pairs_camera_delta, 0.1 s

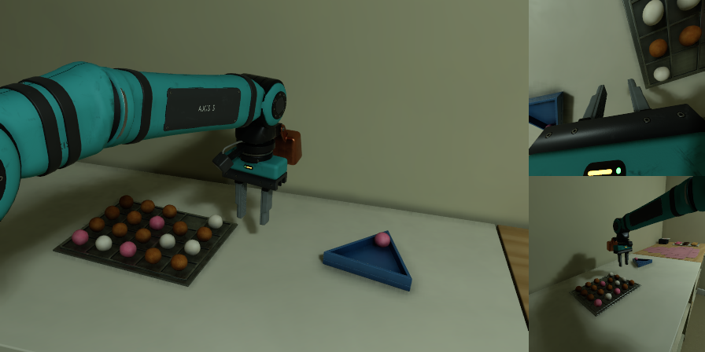R -22 72 999, -4 91 42, -89 -23 40, 39. Camera 558, 5 -91 -42

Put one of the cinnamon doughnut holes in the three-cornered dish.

position x=-66 y=-2 z=+2 rotation rx=+0.1 ry=-0.1 rz=+0.3
